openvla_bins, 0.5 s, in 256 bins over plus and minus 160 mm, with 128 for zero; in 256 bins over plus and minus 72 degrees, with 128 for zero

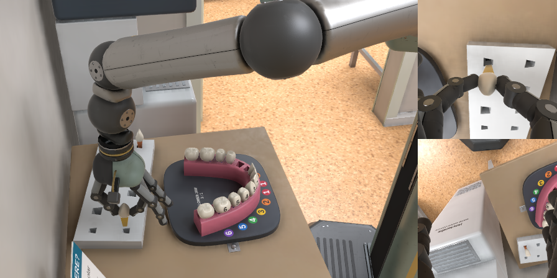R 145 -229 1111, -1 78 63, -12 63 -77, 126, tips 0 -75 145, 23 74 147, 0 74 147, -23 74 147. L -163 134 944, -2 78 63, -100 -3 0, 15, tips 0 17 144, 23 -77 145, 0 -16 146, -23 -84 143. Camera 790, 2 -78 -63

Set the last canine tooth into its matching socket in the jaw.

128 128 128 128 128 128 255 128 128 128 128 128 128 128 128 128 128 128 128 159 82 119 127 155 151 1 128 128 128 128 128 128 128 128 128 128 128 128
